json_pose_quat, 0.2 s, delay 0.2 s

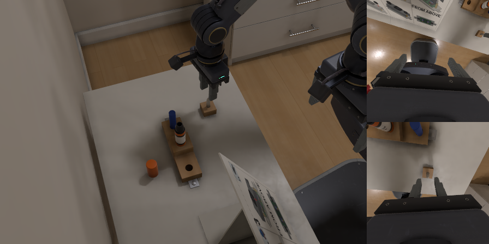R 437 -377 88, 0 0 -100, 0 -100 0, 33. L 376 -39 317, 0 0 -100, 0 -100 0, 110. Camera 815 227 951, -26 -52 -82, -87 49 -3
{"right": {"position": [0.437, -0.377, 0.088], "rotation": [0.001, -1.000, -0.002, 0.001], "gripper": 0.033}, "left": {"position": [0.376, -0.039, 0.317], "rotation": [0.001, -1.000, 0.000, 0.001], "gripper": 0.110}}

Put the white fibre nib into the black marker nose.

{"right": {"position": [0.437, -0.376, 0.080], "rotation": [0.000, -1.000, -0.002, 0.001]}, "left": {"rotation": [0.000, -1.000, 0.000, 0.001]}}
